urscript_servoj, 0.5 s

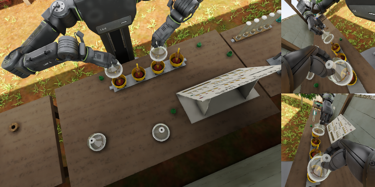R joints 77 58 -60 133 104 -68 19, 345 -85 254, -27 15 -95, 49 87 0, 21, tips 13 21 105, 21 53 106, 6 55 106, -9 36 47, -18 35 43. L joints 98 74 -82 133 119 -66 -20, 341 165 253, -8 -2 -100, -18 98 0, 21, tips 13 -20 105, 20 -53 106, 6 -54 106, -9 -36 48, -18 -35 44. Torso joints 691. Base. Camera 796 -46 841, -38 6 -92, 35 93 -8
servoj([1.3355, 1.0196, -1.0424, 2.3255, 1.8143, -1.1935, 0.3391]) # right
rq_move(190) # right
set_thumb([0.013, 0.021, 0.105]) # right
set_index([0.021, 0.053, 0.106]) # right
set_middle([0.006, 0.055, 0.106]) # right
set_ring([-0.009, 0.036, 0.047]) # right
set_little([-0.018, 0.035, 0.043]) # right
servoj([1.7162, 1.2968, -1.4292, 2.3200, 2.0815, -1.1603, -0.3518]) # left
rq_move(188) # left
set_thumb([0.013, -0.020, 0.105]) # left
set_index([0.020, -0.053, 0.106]) # left
set_middle([0.006, -0.054, 0.106]) # left
set_ring([-0.009, -0.036, 0.048]) # left
set_little([-0.018, -0.035, 0.044]) # left
set_torso([0.691])
set_base([0.000, 0.000, 0.0000])

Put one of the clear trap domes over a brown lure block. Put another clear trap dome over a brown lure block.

servoj([1.2592, 1.0333, -1.0888, 2.3533, 1.7073, -1.1342, 0.3173]) # right
rq_move(237) # right
set_thumb([0.014, 0.031, 0.102]) # right
set_index([0.019, 0.048, 0.105]) # right
set_middle([0.005, 0.050, 0.104]) # right
servoj([1.6404, 1.3130, -1.4751, 2.3550, 1.9808, -1.0841, -0.3747]) # left
rq_move(237) # left
set_thumb([0.013, -0.029, 0.103]) # left
set_index([0.019, -0.048, 0.104]) # left
set_middle([0.006, -0.051, 0.104]) # left
set_little([-0.018, -0.034, 0.044]) # left
